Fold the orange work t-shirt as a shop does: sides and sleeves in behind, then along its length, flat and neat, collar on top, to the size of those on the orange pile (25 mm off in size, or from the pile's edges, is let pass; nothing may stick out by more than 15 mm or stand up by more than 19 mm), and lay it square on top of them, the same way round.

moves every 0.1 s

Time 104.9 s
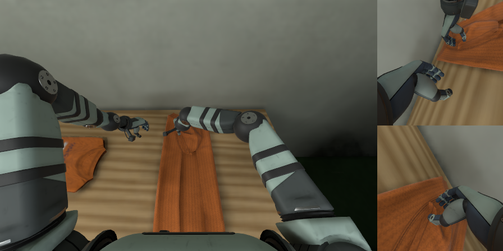C552 R483659367500600500474500596033t513516604i518562605m504562605r490563602e542579311 L441643352500600500451500413035t512484604i517437605m503437605r490436602e431535297 E500552

hold
hold
hold
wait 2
R503499499 L502499500
hold
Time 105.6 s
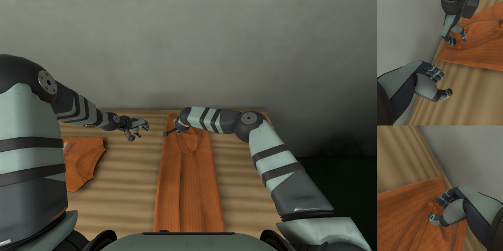C552 R483659367500600500474500596033t513516604i518562605m504562605r490563602e542579311 L441643352500600500451500413035t512484604i517437605m503437605r490436602e430535297 E500552

L502499499
hold
hold
R500502500
R500505501500501500500
R501507501500502500500
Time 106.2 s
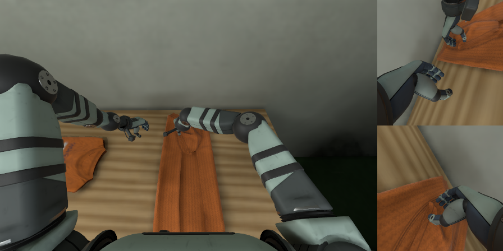C552 R483660368500600500474500597033t513516604i518562605m504562605r490563602e541580311 L441643352500600500451500413035t512484604i517437605m503437605r490436602e430535297 E500552

R501507502501503500500
R501507502501503500500
R501506502500502500500
R501506502500502500500
R501506502500502500500
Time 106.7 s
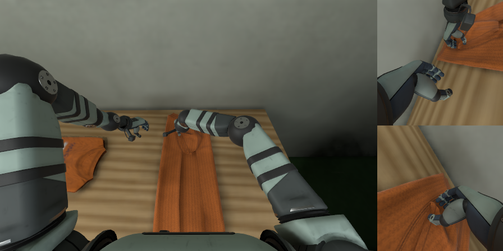C552 R483664369500600500479500598033t513516604i518562605m504562605r490563602e538583310 L441643352500600500451500413035t512484604i517437605m503437605r490436602e430535297 E500552

R500506502500502500500
R500506502500502500500
hold
hold
hold
Rt500503500i500497500m500497500r500497500
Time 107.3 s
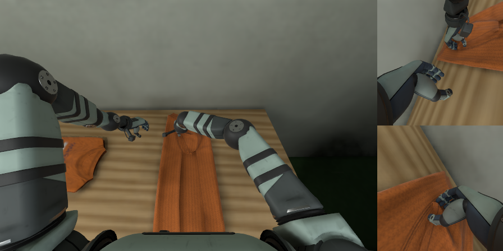C552 R482667370500600500481500598033t513516604i518562605m504562605r490563602e536585309 L441643352500600500451500413035t512484604i517437605m503437605r490436602e431535297 E500552

Rt500504500i500495500m500495500r500495500
Rt500504500m500495500r500495500
Rt500504500i500495500m500495500r500495500
Rt500504500i500495500m500495500r500495500
Rt500504500i500495500m500495500r500495500
